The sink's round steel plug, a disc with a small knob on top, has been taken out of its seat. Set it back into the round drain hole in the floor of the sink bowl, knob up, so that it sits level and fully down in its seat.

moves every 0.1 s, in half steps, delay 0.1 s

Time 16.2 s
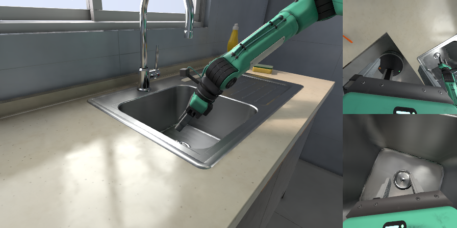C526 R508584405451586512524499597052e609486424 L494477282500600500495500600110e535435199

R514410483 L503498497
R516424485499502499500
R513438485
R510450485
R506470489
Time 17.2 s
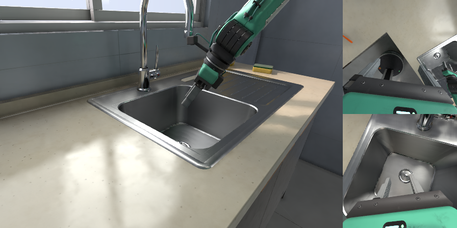C526 R511562399451586512524500597052e601449417 L494477282500600500495500600110e535436199

hold
hold
hold
hold
hold
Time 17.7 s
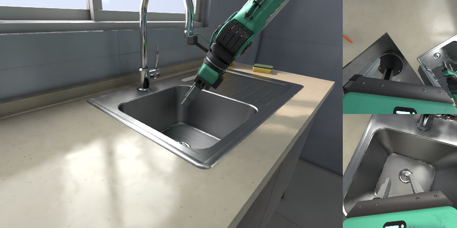C526 R511562399451586512524500597052e601449417 L494477282500600500495500600110e535436199

hold
hold
hold
hold
hold
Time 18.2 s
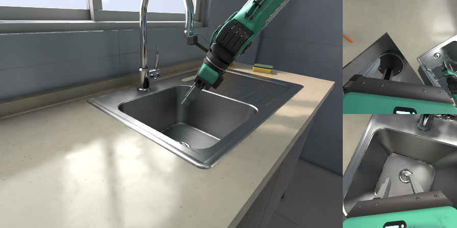C526 R511562399451586512524500597052e601449417 L494477282500600500495500600110e535436199

done
